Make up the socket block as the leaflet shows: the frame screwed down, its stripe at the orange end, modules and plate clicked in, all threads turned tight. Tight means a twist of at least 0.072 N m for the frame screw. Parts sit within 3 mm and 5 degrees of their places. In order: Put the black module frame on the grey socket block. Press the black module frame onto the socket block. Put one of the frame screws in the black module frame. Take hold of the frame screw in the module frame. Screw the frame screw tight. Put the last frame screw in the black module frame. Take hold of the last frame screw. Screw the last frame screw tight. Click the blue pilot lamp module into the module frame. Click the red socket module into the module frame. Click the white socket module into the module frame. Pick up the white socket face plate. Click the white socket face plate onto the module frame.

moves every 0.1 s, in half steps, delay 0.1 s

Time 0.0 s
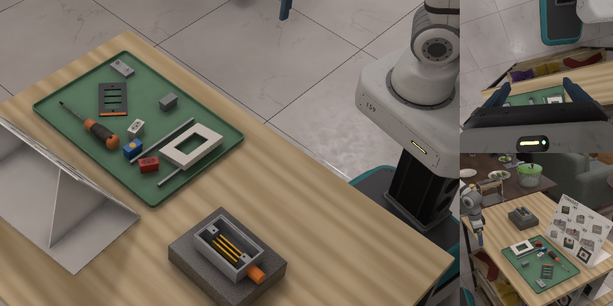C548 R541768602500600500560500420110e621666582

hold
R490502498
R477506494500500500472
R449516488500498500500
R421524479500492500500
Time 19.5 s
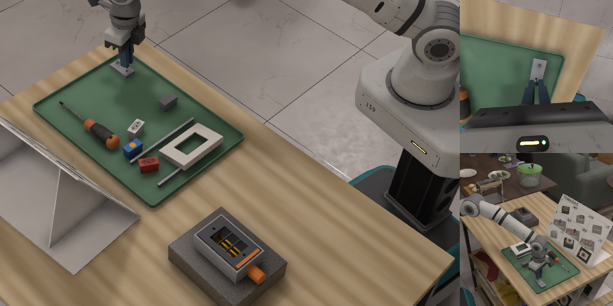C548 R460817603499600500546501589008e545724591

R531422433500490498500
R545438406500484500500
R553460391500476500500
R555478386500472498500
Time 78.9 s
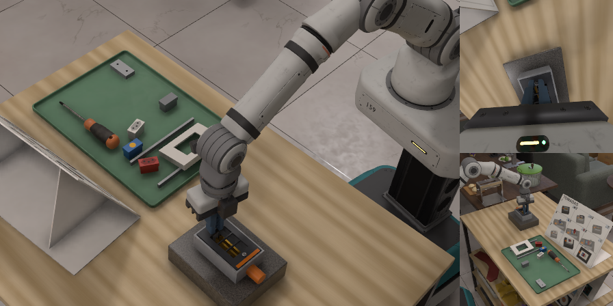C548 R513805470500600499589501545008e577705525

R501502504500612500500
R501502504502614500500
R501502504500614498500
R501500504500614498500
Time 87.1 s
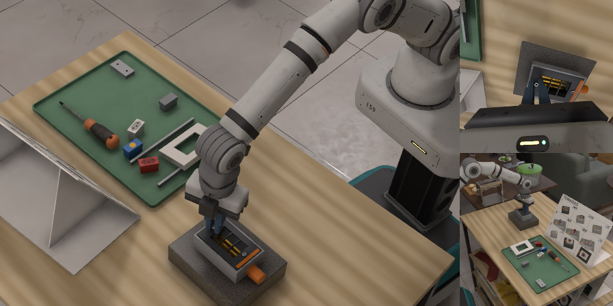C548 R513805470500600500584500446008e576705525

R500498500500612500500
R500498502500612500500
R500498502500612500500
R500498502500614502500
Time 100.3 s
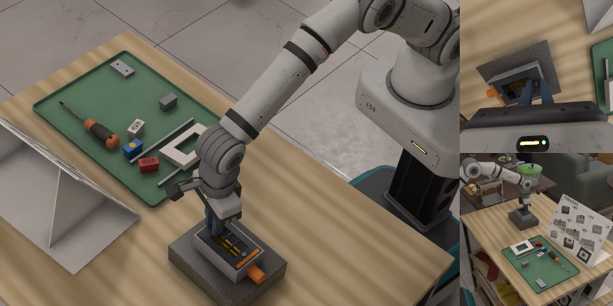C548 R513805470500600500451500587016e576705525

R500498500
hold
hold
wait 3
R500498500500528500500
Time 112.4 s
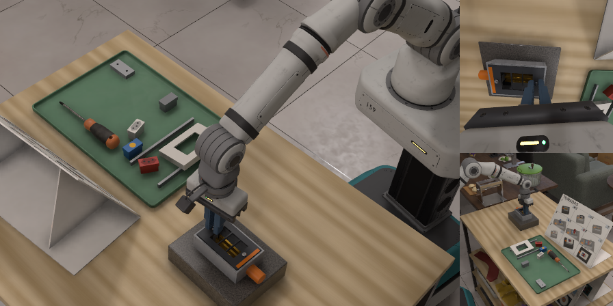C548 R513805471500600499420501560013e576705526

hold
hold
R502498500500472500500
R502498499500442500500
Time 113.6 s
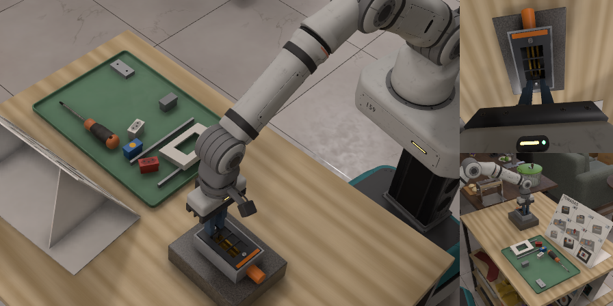C548 R513805470500600500433500426015e576705525

R500500500500390500500
R500500500500390500500
R502500500500392500500
R501500502500392500500
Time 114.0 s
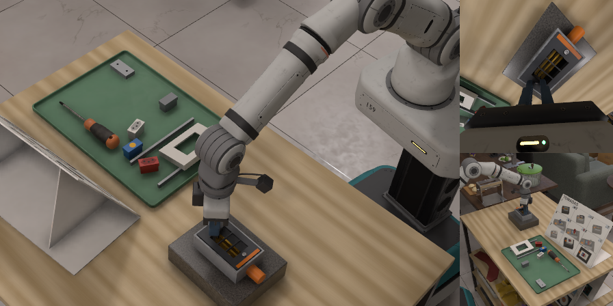C548 R513805470500600500508500400015e576705525

R500500500500390500500
R500498500500390500500
R500498500500390500500
R500498502500394500500
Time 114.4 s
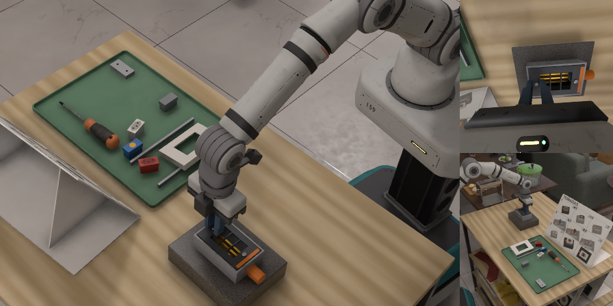C548 R513805470500600499578499437015e576705525

R500500500500410500500
R500500500500432500500
R500500500500462500500
hold
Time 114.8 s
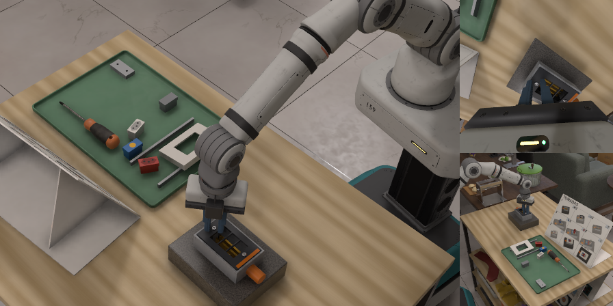C548 R513805470500600499600500491015e576705525

hold
R502500500500502500485
hold
hold
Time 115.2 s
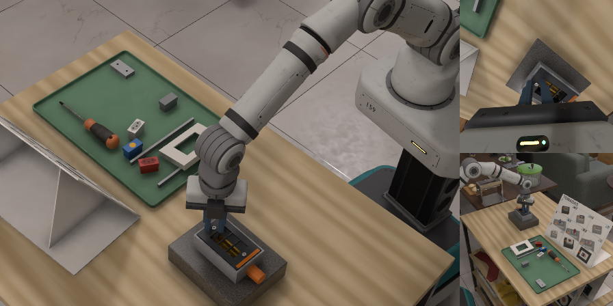C548 R513805471500600499600499493011e576705525

R500498500
hold
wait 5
R500496500500524500500
R500496500500554500500
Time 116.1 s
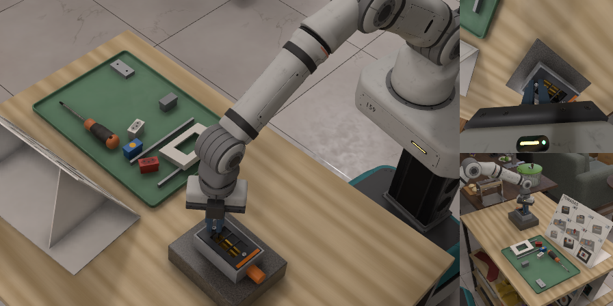C548 R513805471501600500600499493007e576705525

R500496500500578502500
R500498500500594502500
R500498500500602500500
R500496500500604500500
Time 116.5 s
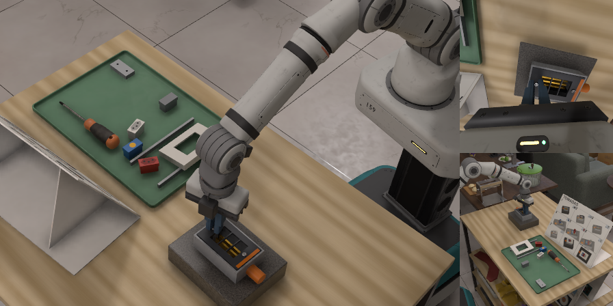C548 R513805471500600500582500443007e576705525

R500496500500604500500
R500496500500604500500
R500496500500604500500
R500496502500604500500
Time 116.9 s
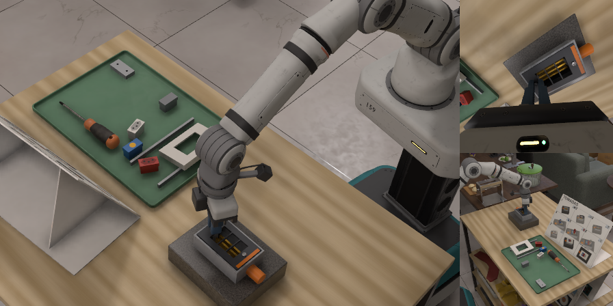C548 R513805470500600500520500402007e576705525

R500496502500604502500
R500496502500604502500
R500496502500604500500
R500498502500606500500
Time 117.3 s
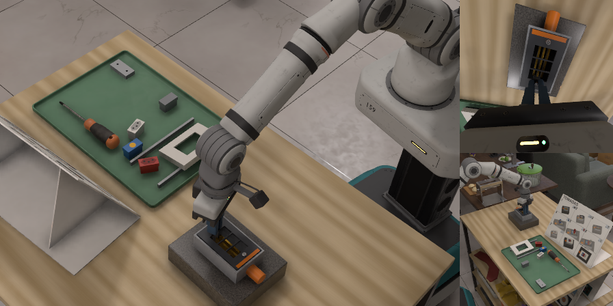C548 R513805470500600500446500416007e576705525

R500498502500606500500
R500498502500604500500
R500498502500604500500
R500498500500602500500
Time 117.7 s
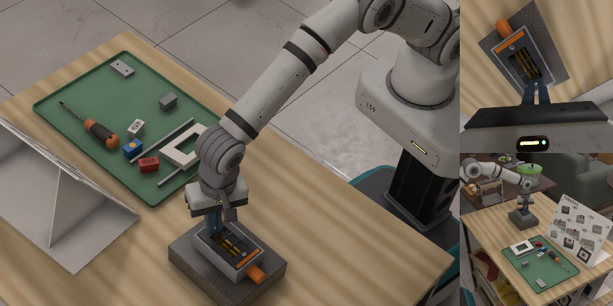C548 R513805470501600499403500477008e576705525

R500498500500586500500
R500498500500564500500
R500498500500536502500
hold
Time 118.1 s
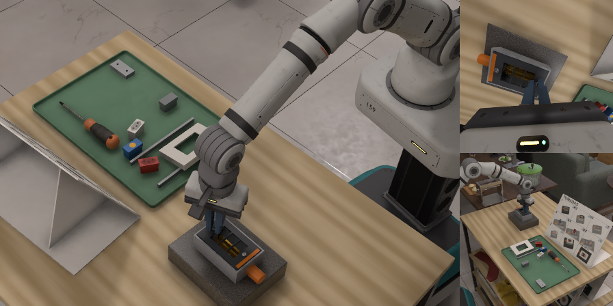C548 R513805470501600499408501538007e576705525

hold
hold
R500498502500504500500
R500498502500508500500
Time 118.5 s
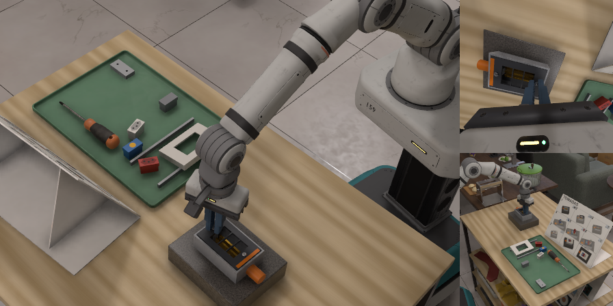C548 R513805470500600499410500544007e576705526

R500500500500500500500
hold
hold
hold
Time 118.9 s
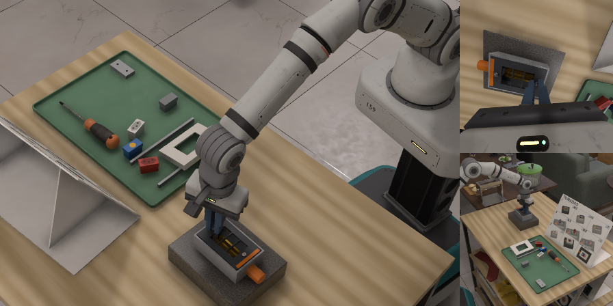C548 R513805470500600499410500544007e576705525

hold
R500500500500500500510
R500500500500500500508
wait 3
R500488500
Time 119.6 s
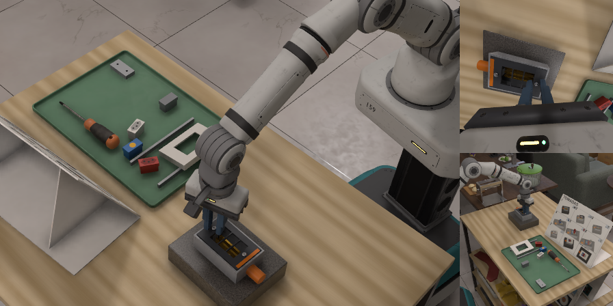C548 R513805470500600499410500544015e576705525

R500472502500500500540
R489454520500496500540
R470440546500488500540
R451450575500472500533
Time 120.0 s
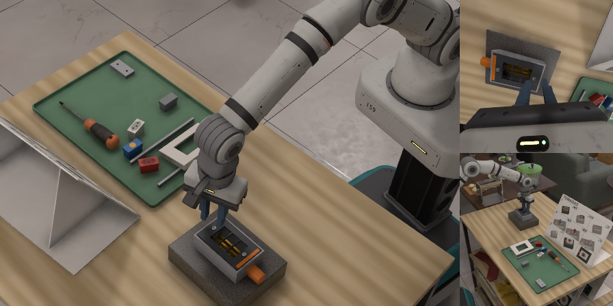C548 R511798473500600499409500542028e577703527

R436472594500454500500
R429494604500444500500
R427504608500440500500
R428508608502440500500
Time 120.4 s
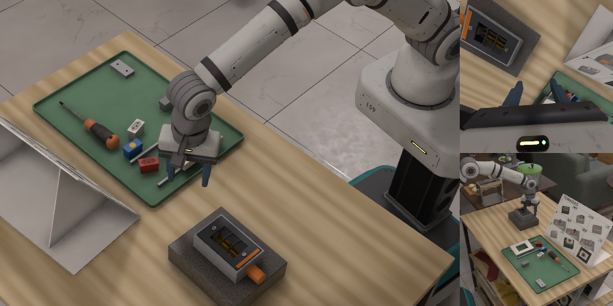C548 R498793493500600499400500509056e573700537

R428508608502440500500
R428510608502438500500
R429512606500438500500
R435518599500444500500
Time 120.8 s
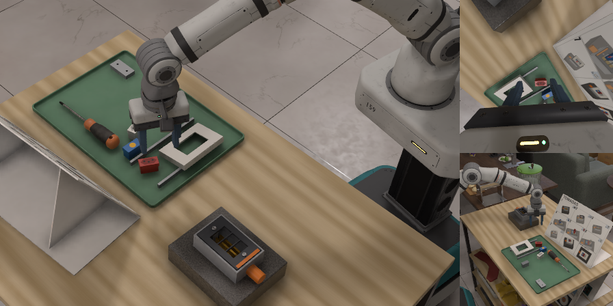C548 R482795517500600499406500465056e564703548

R441526589502450500500
R452536571502458500500
R463546553500466500500
R475550535500478502500
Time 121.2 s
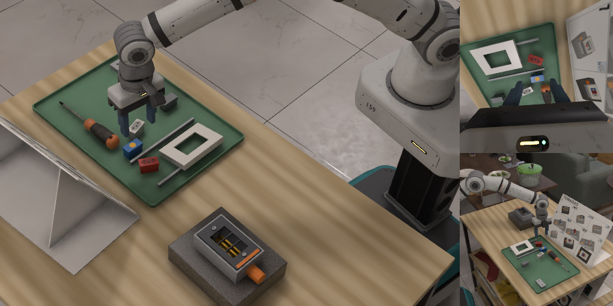C548 R471802534501600500424500435056e556710556

R487550519500488502500
R496544507
R500534502502498500500
R502524500
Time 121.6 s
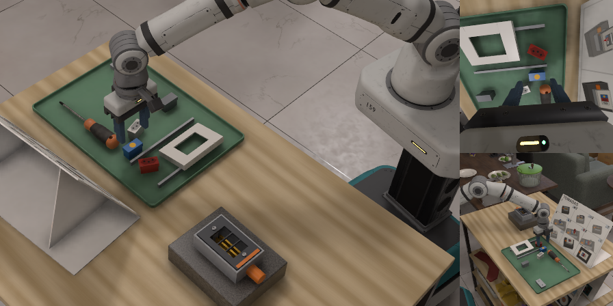C548 R468812538500600499430500429056e551716558

R502514500500500500500
R500508500
hold
hold
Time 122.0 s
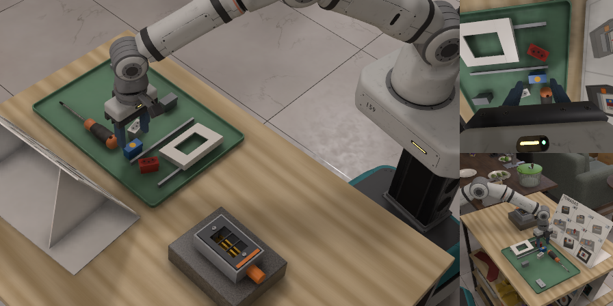C548 R468815538500600500430500429056e551717557

hold
R500512500
R499524498
R499530498500502500500
R499526498
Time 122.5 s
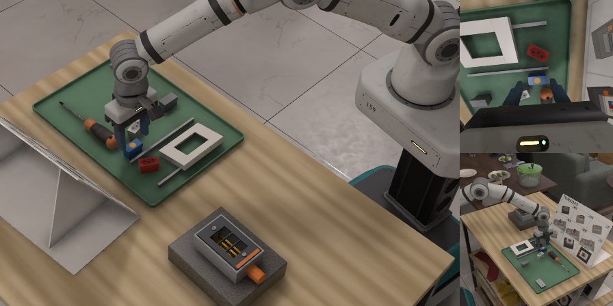C548 R468817538500600500430500429056e550719557

R500518500
R500510500
hold
R500502500
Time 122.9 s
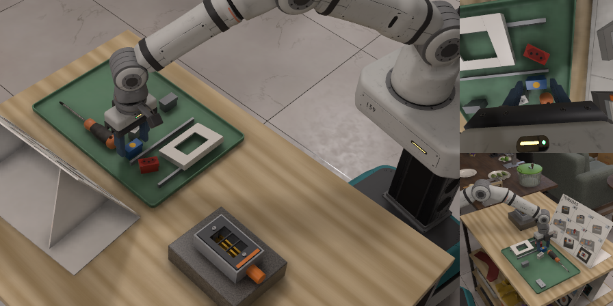C548 R468822538500600500429500429056e549721557

R500500500500500500460
R500500500500500500460
R500500500500500500460
R500500500500500500460
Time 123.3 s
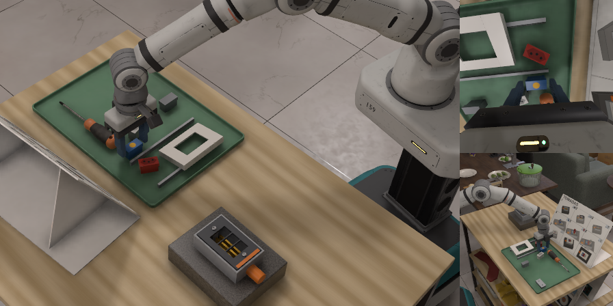C548 R468822537500600500429500429049e549721557

R500500500500500500460
R500500500500500500490
R500500500500500500490
R500500500500500500490
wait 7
R502502500
hold
hold
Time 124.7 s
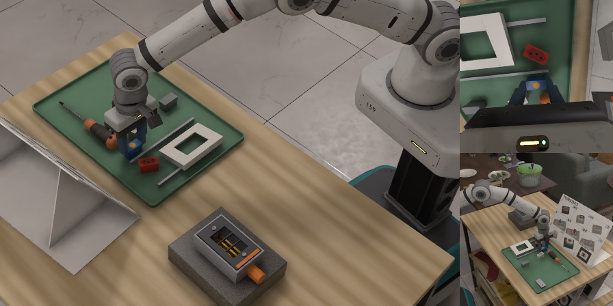C548 R468822537500600500429500429042e549721557

R500486500
R502468499
R509438490
R518418476
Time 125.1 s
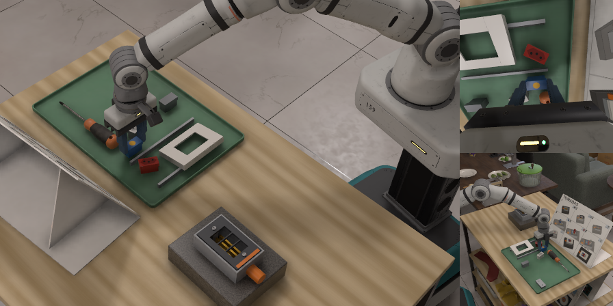C548 R468819537500600500429500429042e549720557

R537418447
R556432423
R568452405
R574466401
